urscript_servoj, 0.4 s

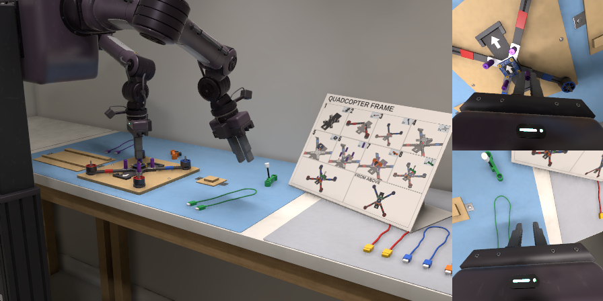R joints 95 104 -120 126 -56 -35 -76, 339 -453 131, 29 -25 -92, -4 -97 25, 22. L joints 77 11 -110 103 -71 -18 158, 319 -2 57, 0 1 -100, 41 91 1, 10. Torso joints 871. Base. Camera -601 -1292 494, 69 67 -26, 69 -72 -1
servoj([1.6569, 1.8140, -2.0946, 2.1992, -0.9797, -0.6045, -1.3316]) # right
rq_move(203) # right
servoj([1.3371, 0.1893, -1.9285, 1.8047, -1.2423, -0.3193, 2.7585]) # left
rq_move(231) # left
set_torso([0.871])
set_base([0.000, 0.000, 0.0000])

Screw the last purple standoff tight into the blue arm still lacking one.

servoj([1.6577, 1.8109, -2.0945, 2.1950, -0.9806, -0.6014, -1.3311]) # right
servoj([1.4301, 0.1444, -2.0383, 1.8124, -1.1345, -0.2572, 2.0668]) # left
rq_move(254) # left
set_base([0.000, 0.000, 0.0002])
